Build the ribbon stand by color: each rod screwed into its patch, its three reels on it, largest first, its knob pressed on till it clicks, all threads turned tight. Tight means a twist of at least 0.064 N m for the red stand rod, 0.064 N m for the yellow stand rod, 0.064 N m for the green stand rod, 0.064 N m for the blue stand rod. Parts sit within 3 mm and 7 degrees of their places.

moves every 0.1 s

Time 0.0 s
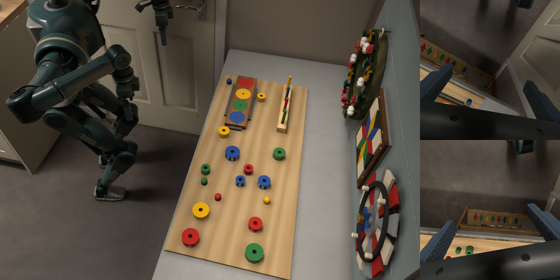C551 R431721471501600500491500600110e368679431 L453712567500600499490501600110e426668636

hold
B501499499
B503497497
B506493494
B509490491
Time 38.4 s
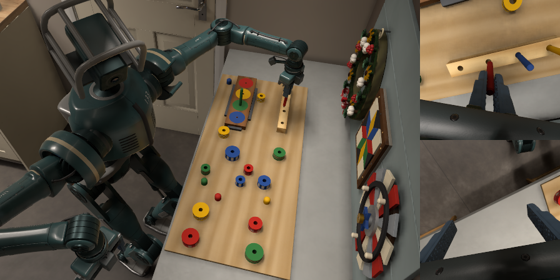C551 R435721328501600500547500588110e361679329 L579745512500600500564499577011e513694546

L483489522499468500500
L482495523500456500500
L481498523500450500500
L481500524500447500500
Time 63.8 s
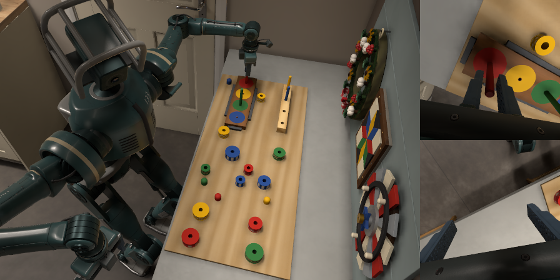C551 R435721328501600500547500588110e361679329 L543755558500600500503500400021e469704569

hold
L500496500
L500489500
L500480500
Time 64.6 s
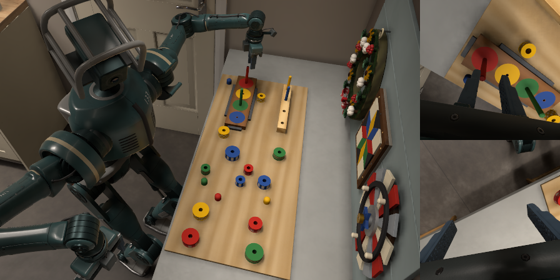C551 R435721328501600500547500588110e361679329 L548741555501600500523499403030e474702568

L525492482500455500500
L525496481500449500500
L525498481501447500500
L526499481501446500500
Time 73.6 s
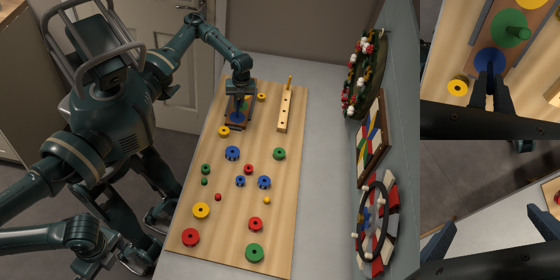C551 R435721328501600500547500588110e361679329 L530753504500600500600500502011e486699564

L500502500500558500500
L500502500500558501500
L500502500500559501500
L500502500500559500500
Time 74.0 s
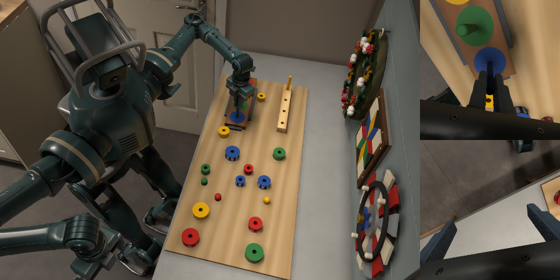C551 R435721328501600500547500588110e361679329 L530753504500600500559500419011e486700564

L500502500500559500500
L500502500500558501500e499501500
L500502500500558501500
L500502500500559500500
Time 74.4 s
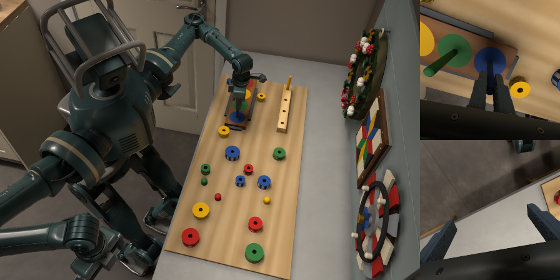C551 R435721328501600500547500588110e361679329 L530753504500600500477500403011e486700564

L500502500500555500510
L500502500500535501500
hold
L500499500
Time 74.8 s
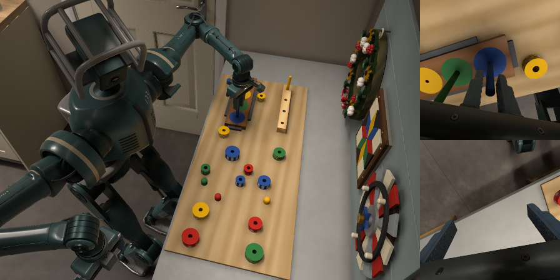C551 R435721328501600500547500588110e361679329 L530754504500600500431500428021e486699564

L500499500500496500500
L500500500500476500500e498503500
L500500500500454500500
L500499500500442500500
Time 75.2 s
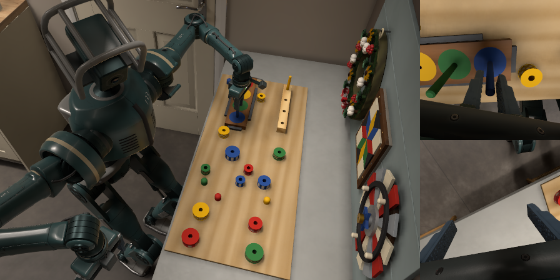C551 R435721328501600500547500588110e361680329 L530754504500600500450500413021e486700564

L500499500500441500500
L500500500501440500500
Re500500499 L500500500501441500500e500502500
Re499496501 L500500500500441500500
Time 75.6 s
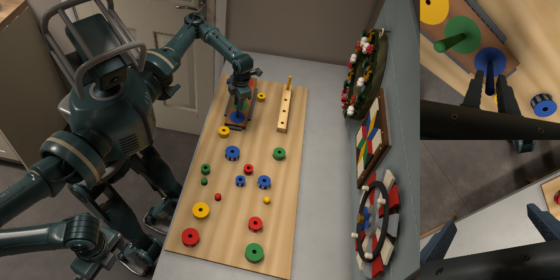C551 R435721328501600500547500588110e361680329 L530754504500600500534500406021e486700564

L500500500500441499500
L500501501501440500500
L500500500501440500500
L500500500500441500500
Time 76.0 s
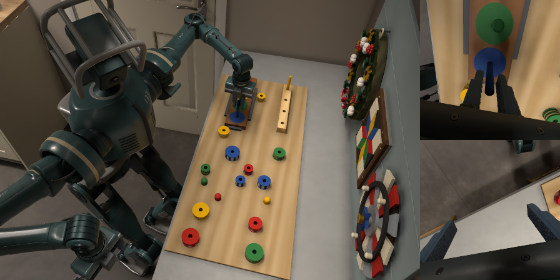C551 R435721328501600500547500588110e361679329 L530754504500600500597500476021e486700564

L500499500500441500500
L500500500500441500500
L500500499500441500500e499502500
L500500500500441500500
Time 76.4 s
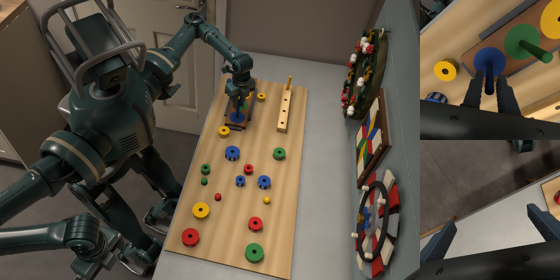C551 R435721328501600500547500588110e361679329 L530754504500600500581500559021e486699564

L500500500500440500500
L500500500500440500500
L500500500500441500500
Re500499500 L500499500500440500500e500503500
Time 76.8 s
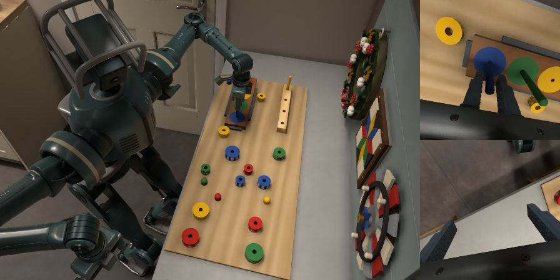C551 R435721328501600500547500588110e361679329 L530753504500600500517500598021e486699565

L500500500500441500500
L500500500500440500500
L500500500500441500500
L500499500500440500500
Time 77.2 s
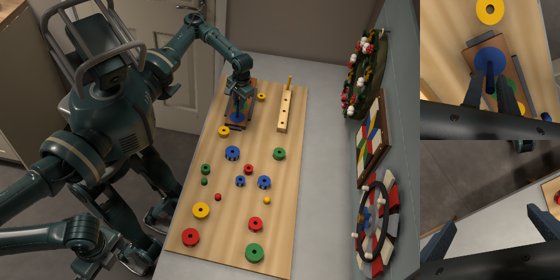C551 R435721328501600500547500588110e361679329 L530753504500600500436500577021e486700565

L500500500500446500479
L500500500500465500500
L500500500500487500500
L500500500500498500500
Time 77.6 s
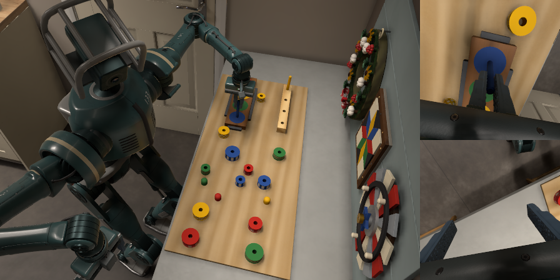C551 R435721328501600500547500588110e361679329 L530753504500600500403500523011e486699565

hold
hold
Re500499500 L500500500500524500500e501504500
L500500500500548500500
L500500500500559500500
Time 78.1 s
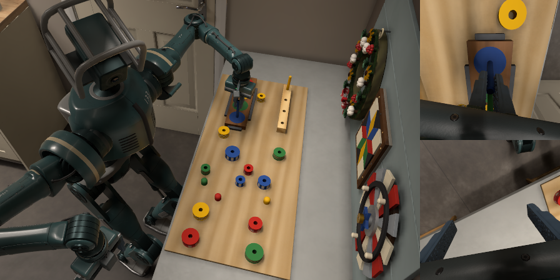C551 R435721328501600500547500588110e361679329 L530753504500600500411500545011e486700565

L500500500500560500500
L500500500500559500500
L500500500500560500500
L500500500500560500500e500501500
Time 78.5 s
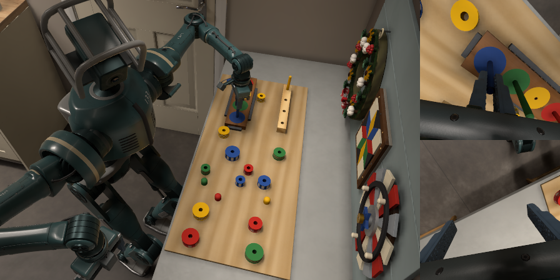C551 R435721328501600500547500588110e361679329 L530753504500600500477500597011e486699564

L500500500500559500500
L500500500500559500500
L500500500500559500500
Re500499500 L500500501500559500500e500502500
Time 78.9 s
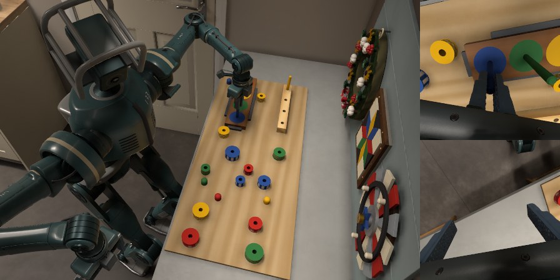C551 R435721328501600500547500588110e361679329 L530753504500600500568500573011e486699564

L500500501500560500500
L500500501500559500500
L500500500500560500500
L500500500500559500500
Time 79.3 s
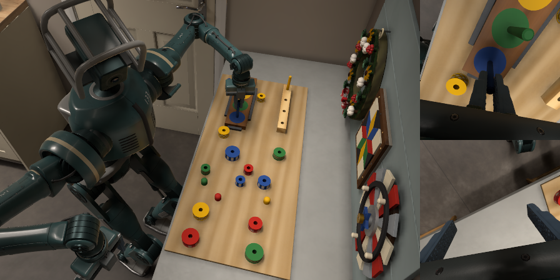C551 R435721328501600500547500588110e361679329 L530753504500600500600500495011e486699565

L500500500500559500500e500501500
L500500500500559500500
L500500501500559500500
L500500500500560500500
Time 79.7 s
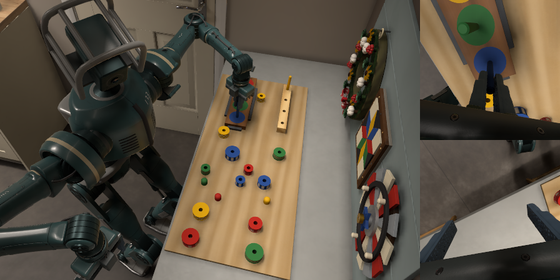C551 R435721328501600500547500588110e361679329 L530753504501600500561499420011e486699565

Re500500499 L501500500500560501500e501502499
L501500500500560501500
L500501500500560500500
L499501500500560500500
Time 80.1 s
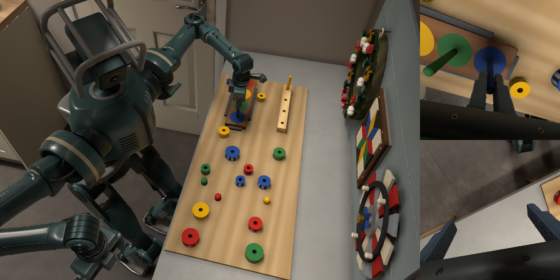C551 R435721328501600500547500588110e361679329 L530753504500600500477500403011e486700564

L500500500500555500510
L500500500500535501500
L500500500500513500500
hold
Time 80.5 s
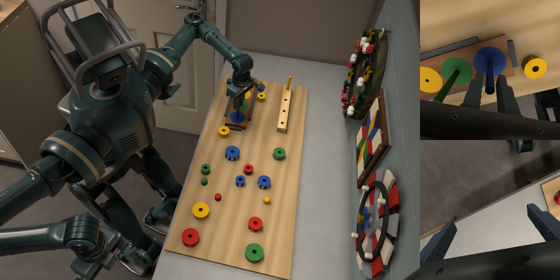C551 R435721328501600500547500588110e361679329 L530754504500600500432500427021e486699564

L500500500500496500500
L500500500500476500500e499502500
L500500500500454500500
L500500500500443500500
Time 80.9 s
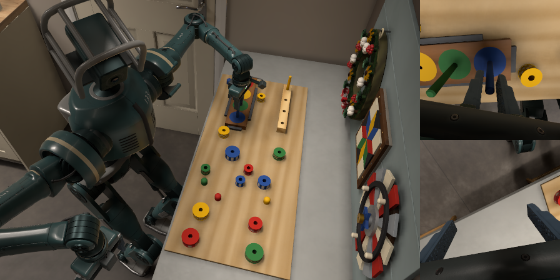C551 R435721328501600500547500588110e361679329 L530754504501600500450500414021e486700565

L500500500500440500500
L500500500500441500500e500501500
Re500497501 L500500500500441500500
L500500500500441500500e500502500
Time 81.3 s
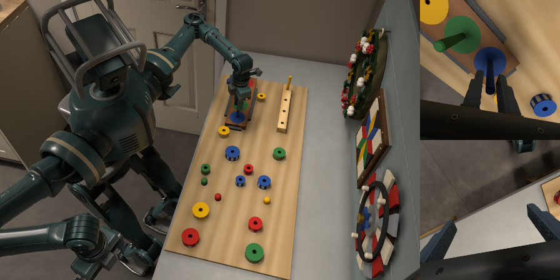C551 R435721328501600500547500588110e361679329 L530753504500600500544500410021e486699565

L500500500500441500500
L500500500500441501500
L500500500500440501500
L500500500501440500500
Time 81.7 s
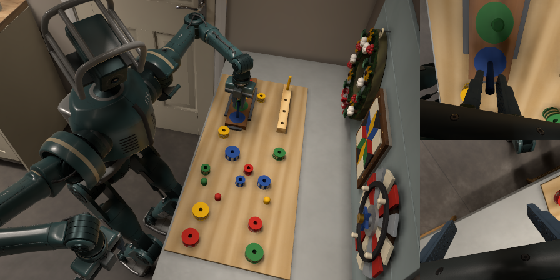C551 R435721328501600500547500588110e361679329 L530753504500600500597500476021e486699564

Re500500499 L499500500501441500500e500502500
L500500500500441500500
L500500500500440500500
L500501500500440500500
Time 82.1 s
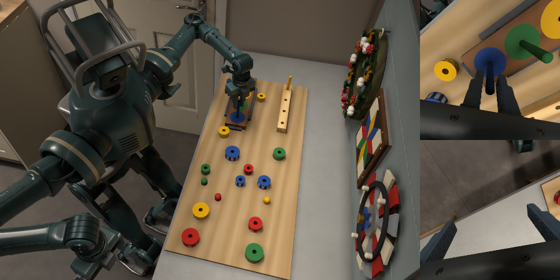C551 R435721328501600500547500588110e361679329 L530754504500600500581500559021e486700564

L500500500500441500500
L500500500500441500500e499501500
L500499500501440500500
L500499500501440500500
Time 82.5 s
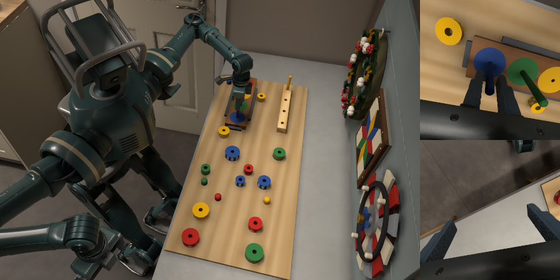C551 R435721328501600500547500588110e361680329 L530753504500600500507500600021e486700564

L500500500500441500500
Re500499500 L500501500500441500500e499503500
L500500500500441500500
L501499500500440500500
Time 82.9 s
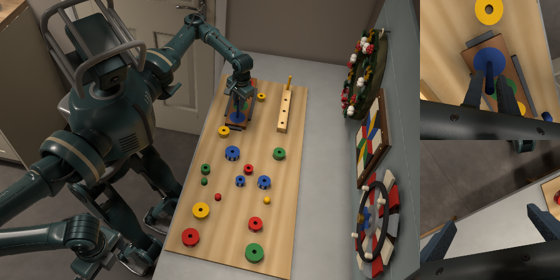C551 R435721328501600500547500588110e361679329 L530753504500600500429500570021e486700564

L500500500500444500479
L500500500500465500500
hold
hold
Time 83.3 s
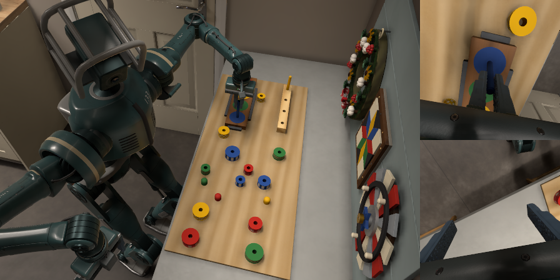C551 R435721328501600500547500588110e361679329 L530753504500600500403500524011e486700564

hold
hold
L500500500500524500500
L500500500500548500500
L500500500500558500500e499501500
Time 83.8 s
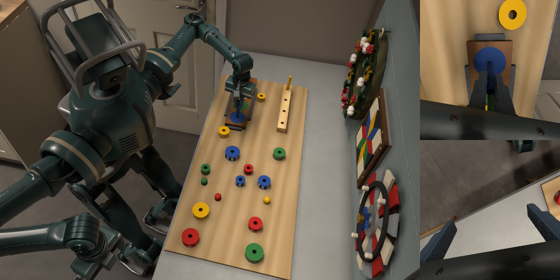C551 R435721328501600500547500588110e361679329 L530753504500600500416500554011e486699564

L500500500500560500500
L500501500500560500500
L500501500500559500500
L500501500500559500500e499502500
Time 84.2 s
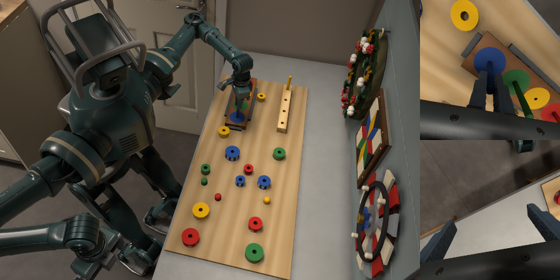C551 R435721328501600500547500588110e361679329 L530753504500600500487500599011e486699564

Re500497501 L500501500500560500500
L500501500500559500500e499501500
L500501500500560500500
L500501500500559500500
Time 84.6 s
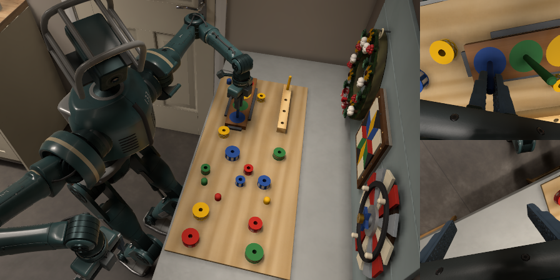C551 R435721328501600500547500588110e361679329 L530754504500600500568500573011e486700564

L500501500500560500500
L500501500500560501500
Re500499500 L500501500500559501500e500503500
L499501500500559500500
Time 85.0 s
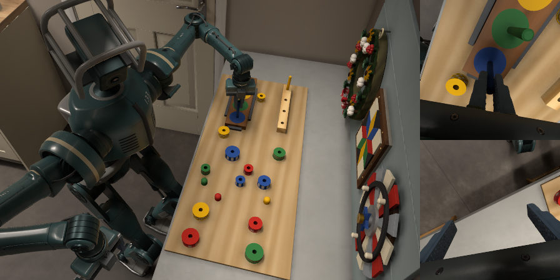C551 R435721328501600500547500588110e361679329 L530754504500600500600500506011e486700564

L500501500500560500500
L500501500500560501500
L500501500500560501500
L500501500500559501500
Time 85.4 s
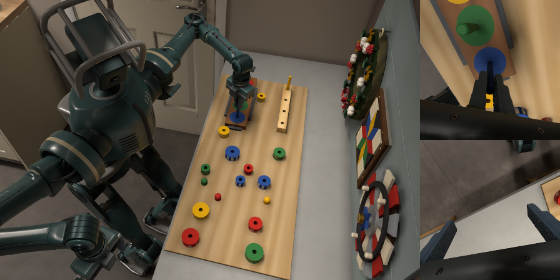C551 R435721328501600500547500588110e361679329 L530754504500600500560500420011e486699564

L500501500500559501500e498502500
L500501500500559501500
L500501500500559501500
L500501500500559501500
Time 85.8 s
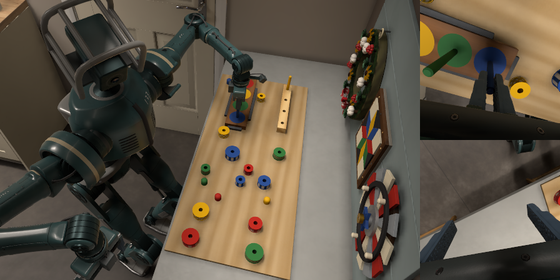C551 R435721328501600500547500588110e361679329 L530754504500600500488500401011e486700564

L500501500500555501510
L500501500500536501500
L500500500500513500500
hold
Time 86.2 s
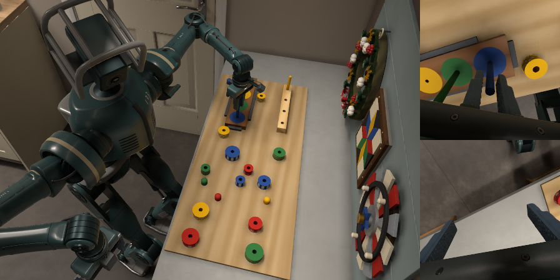C551 R435721328501600500547500588110e361679329 L530754504500600500431500427021e486699564

L500500500500496500500
Re500499500 L500500500500476500500e500503500
L500500500500454500500
L500499500500443500500
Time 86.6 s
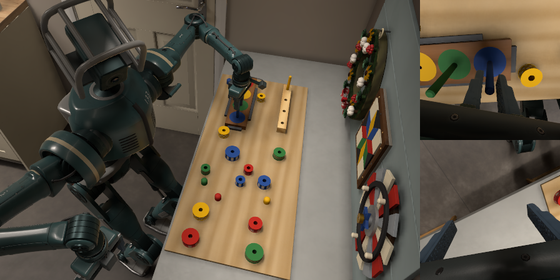C551 R435721328501600500547500588110e361679329 L530754504500600500459500409021e486700564

L500500500500440500500
L500500500500440500500
L500500500500441500500
L500500500501440500500e500502499
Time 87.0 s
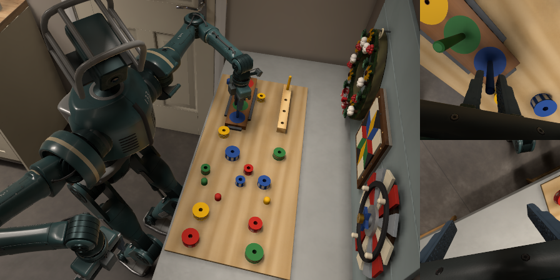C551 R435721328501600500547500588110e361679329 L530754504500600500544500410021e486699565

L500500500501440500500
L500500500500440500500
L500500500500441500500
L500500500500441500500
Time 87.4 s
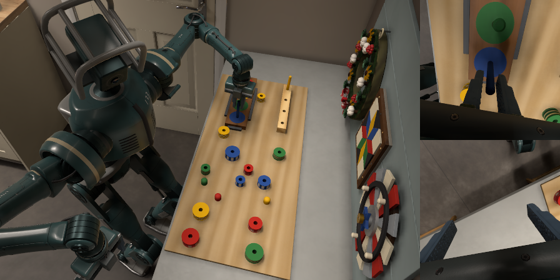C551 R435721328501600500547500588110e361679329 L530754504500600500597500476021e486699564

Re500500499 L500500500500441500500e500503500
L500500500500440500500
L500500500500441500500
L500501500501440500500
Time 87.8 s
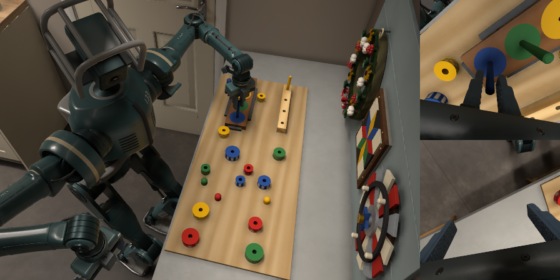C551 R435721328501600500547500588110e361679329 L530754504500600500581500558021e486700565

L500500500501440500500
L500499500500440500500
L500499500500441500500e498502500
L500500500500440500500
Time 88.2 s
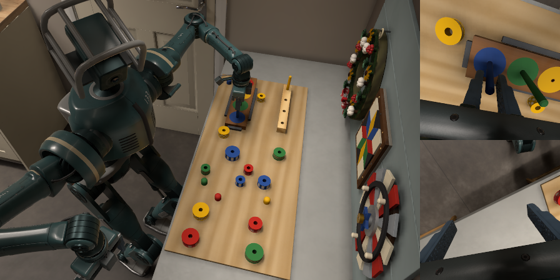C551 R435721328501600500547500588110e361679329 L530754504500600500518500598021e486700564

L500500500500441500500
L500500500500441500500
L500500500500441500500
Re500499500 L500500500500441500500e500503500
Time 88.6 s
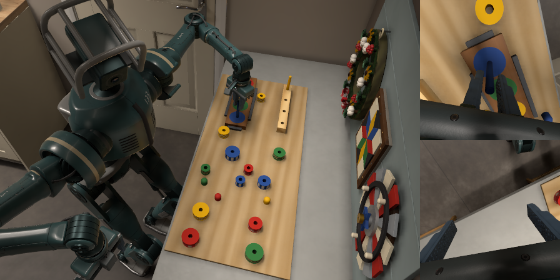C551 R435721328501600500547500588110e361680329 L530754504500600500436500577021e486699564

L500500500500444500479
L500500500500465500500
L500500500500487500500
hold
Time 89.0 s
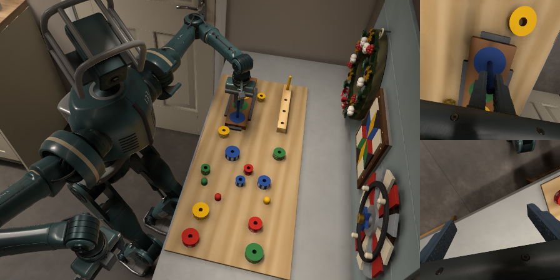C551 R435721328501600500547500588110e361679329 L530754504500600500403500523011e486700564

hold
hold
L500501500500524500500
L500502500500548500500
L500502500500558500500
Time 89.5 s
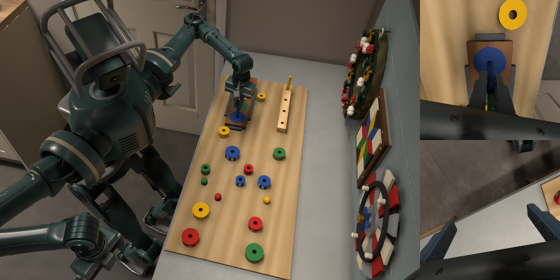C551 R435721328501600500547500588110e361679329 L530754504500600500411500545011e486700564

L500503500500560500500
L500504500500559500500e499501500
L500504500500560500500e499503499
L500504500500560500500e500503500
